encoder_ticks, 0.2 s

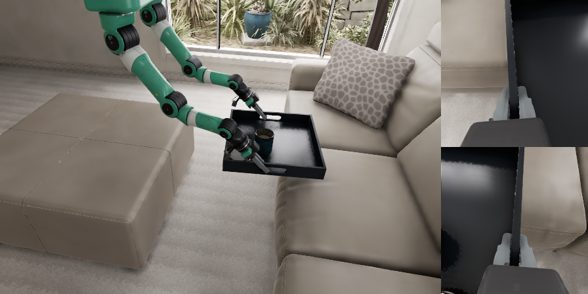R joints 19 37 51 17 -49 -26, 577 -344 567, 67 0 -74, 0 -100 0, 10. L joints -17 35 55 -15 -50 23, 576 73 567, 67 0 -74, 0 -100 0, 10. Torso joints 99. Base. Camera 480 -1278 1353, -8 80 -60, 99 11 2
2266,2464,2630,2244,1496,1750,10,1854,2441,2674,1878,1481,2306,10,99,0,0,2048

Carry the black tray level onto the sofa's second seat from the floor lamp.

2268,2469,2629,2248,1490,1743,0,1854,2443,2673,1881,1484,2309,0,100,54,-14,2041
